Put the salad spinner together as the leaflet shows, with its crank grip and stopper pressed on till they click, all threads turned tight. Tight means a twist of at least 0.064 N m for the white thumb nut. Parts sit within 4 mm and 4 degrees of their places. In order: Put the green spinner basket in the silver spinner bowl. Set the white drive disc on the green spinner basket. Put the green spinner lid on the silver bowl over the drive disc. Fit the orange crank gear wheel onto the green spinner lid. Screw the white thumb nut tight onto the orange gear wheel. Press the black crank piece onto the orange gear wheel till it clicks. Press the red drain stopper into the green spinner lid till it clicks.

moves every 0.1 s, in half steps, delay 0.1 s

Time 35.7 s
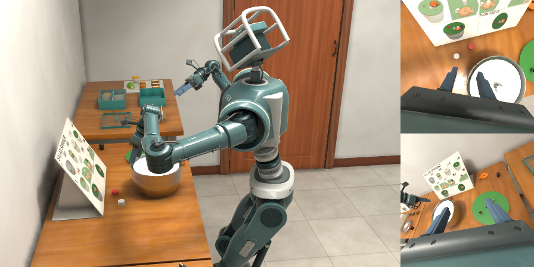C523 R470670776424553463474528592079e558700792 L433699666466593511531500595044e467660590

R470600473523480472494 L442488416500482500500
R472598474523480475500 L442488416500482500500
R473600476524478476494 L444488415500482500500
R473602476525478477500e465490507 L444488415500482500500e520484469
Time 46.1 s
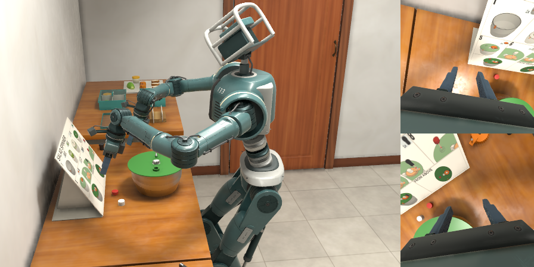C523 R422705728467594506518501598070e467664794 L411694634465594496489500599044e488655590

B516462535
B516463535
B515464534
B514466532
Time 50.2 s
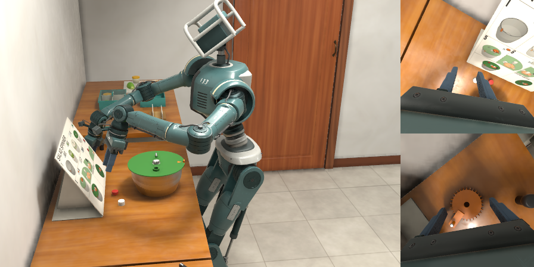C523 R363744765467594509527500596099e432677813 L413694638467594487464500593044e499655615

hold
R500500500500500500460
R500500500500500500460
R500500500500500500460
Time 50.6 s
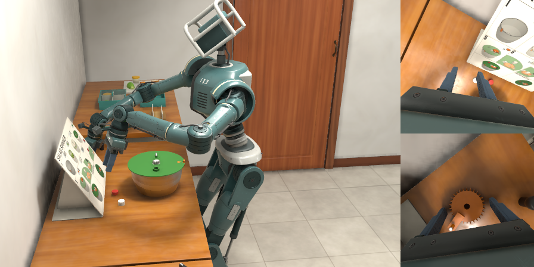C523 R362746765466594510527500596099e432678812 L413694639467594487464500593044e499655615

R500500500500500500460
R500500500500500500460
R500500500500500500490
R500500500500500500490
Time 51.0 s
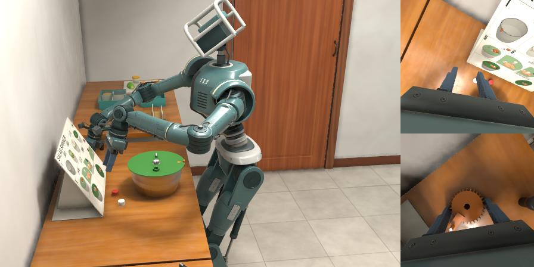C523 R362746765466594509527500596078e432678812 L413694639467594487464500593044e499655615

R500500500500500500490
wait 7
R497500500
hold
hold
hold
R503474500500496500500
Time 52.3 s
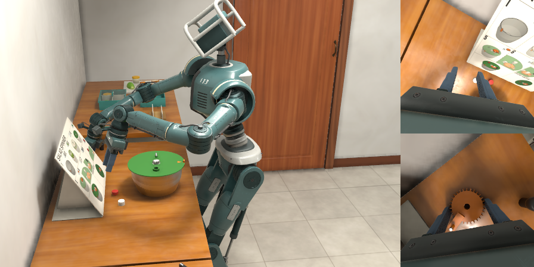C523 R362746765466594509527500596078e432678812 L413694639467594487464500593044e499655615

R506446497500488500500
R513426496500470500500
R524424493500454500500
R540430489499446499500
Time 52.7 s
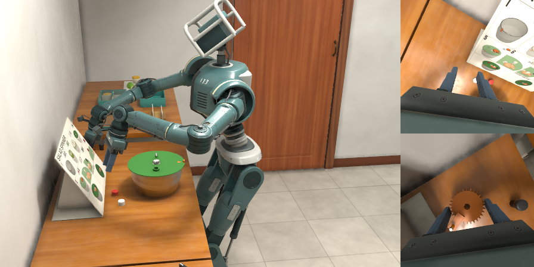C523 R364734764465594504512500599078e432674817 L413694638467594487464500593044e499655615

R552440485500444497500
R565452483500442497500e514472551
R572464482499444499500
R576476480499444499500
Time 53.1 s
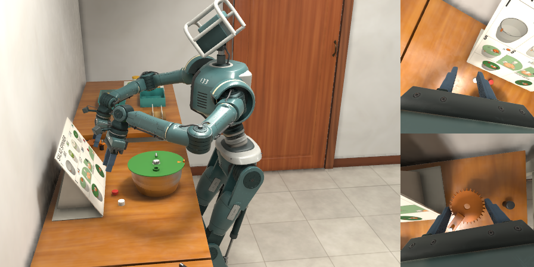C523 R374723761466594492475500597078e434668828 L413694639467594487464500593044e499655615

R578482476500444500500
R578482470500444500500
R578482465499444499500
R574480461499442499500
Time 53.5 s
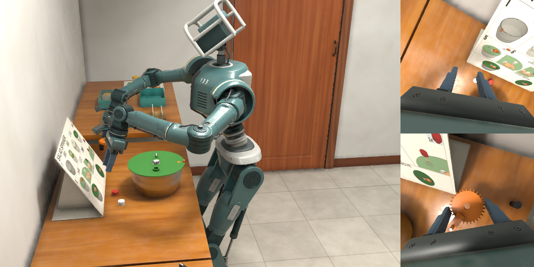C523 R390719756472594479439500579078e438665836 L413694639467594487464500593044e499655615

R571480458499442499500
R569478453500444500500
R568478452500444500500
R567476451500444500500
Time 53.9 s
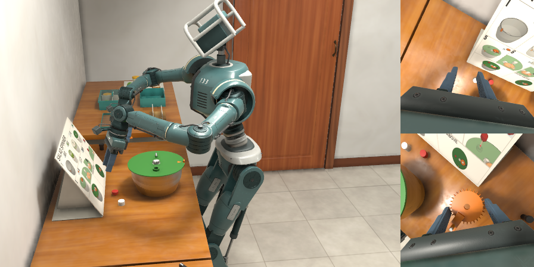C523 R405714747483594469412500547078e438665836 L413694639467594487464500593044e499655615

R565476452499444499500e482490470
R565476449500442497500
R562476449501444499500
R561476448500444500500
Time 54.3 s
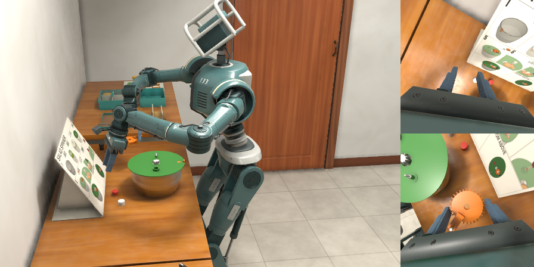C523 R421709735500594465400500501078e434663829 L413694639467594487464500593044e499655615

R562476446499444499500
R562476446499444499500
R559476449500444500500
R559480449499444501500
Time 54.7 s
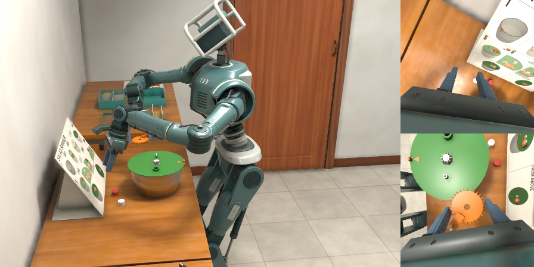C523 R433704725513594467406501466078e429662817 L413694639467594487464500593044e499655615

R562484446499444499500
R564494445499446499500
R561506445500450500500
R545524460500466500500
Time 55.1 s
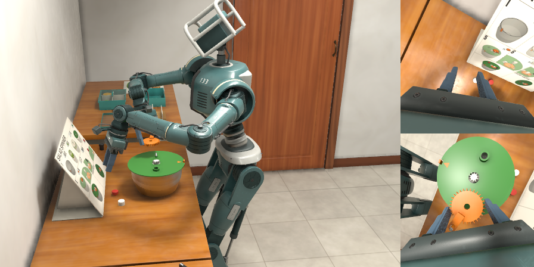C523 R447701712526594476431500428078e426662802 L413694639467594487464500593044e499655615

R527536476500484500500
R511528492
hold
R500502500500500500500
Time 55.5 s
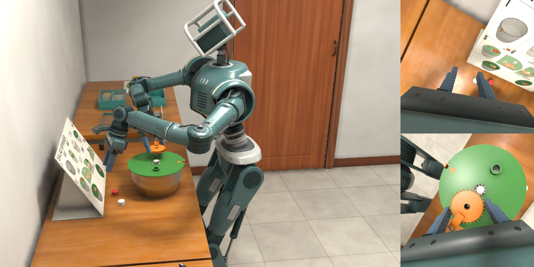C523 R452707708528594479440500420078e426665793 L413694639467594487464500593044e499655615

hold
R499500501
R499502501
R497518500500502500500
R494538500500504500500
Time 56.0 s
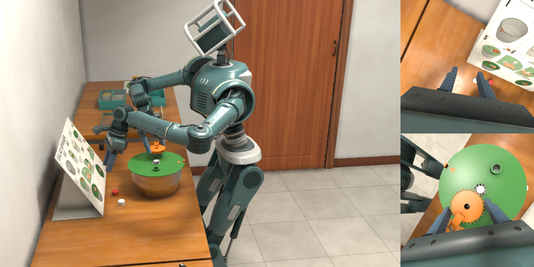C523 R452707708528594479440500420078e426665793 L413694639467594487464500593044e499655615

R494542500
R497532500
R500518500
hold
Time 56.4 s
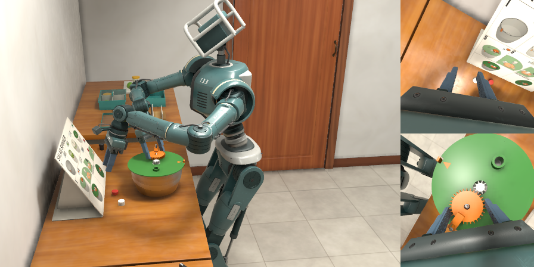C523 R451715708528594479438501421078e427669794 L413694639467594487464500593044e499655615

R500500500500498500500
hold
R500500500500498500500
hold
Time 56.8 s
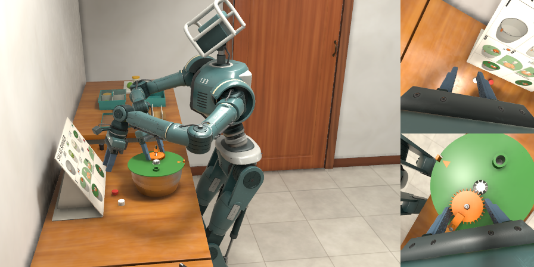C523 R451715708528594479439500421078e427669794 L413694638467594487464500593044e499655615

hold
R500500500500500500512
hold
hold
